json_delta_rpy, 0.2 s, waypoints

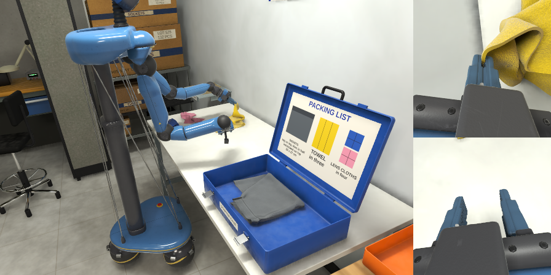R 504 -201 128, 37 71 -60, 93 -30 22, 50. L 777 200 137, 70 -36 -61, -55 28 -79, 4. Base. Camera -167 -1632 850, 32 84 -43, 92 -39 -7

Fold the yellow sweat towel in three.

{"right": {"position": {"x": 0.1, "y": 0.0, "z": -0.2}}, "left": {"position": {"x": 0.4, "y": -9.8, "z": 0.2}, "rotation": {"roll": 0.1, "pitch": 0.0, "yaw": -0.1}}, "base": {"forward": 0.0, "left": 8.6, "turn_left": 0.0}}
